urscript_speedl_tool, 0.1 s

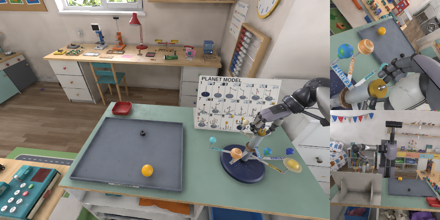R 356 412 354, 0 100 0, -100 0 2, 34, tips 12 16 104, 20 62 105, 5 62 106, -8 34 55. Base. Head -8 41. Camera 1441, 0 65 76, 100 0 0

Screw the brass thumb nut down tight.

speedl(in_tool([0.000, 0.000, 0.000, 0.01, 0.01, 0.09]), a=5)
rq_move(176)
set_thumb([0.000, 0.000, 0.000])
set_index([0.000, -0.010, 0.000])
set_middle([0.000, -0.010, 0.010])
set_ring([0.000, 0.000, 0.000])
set_base([0.000, 0.000, 0.00])
set_head([0.00, 0.00])
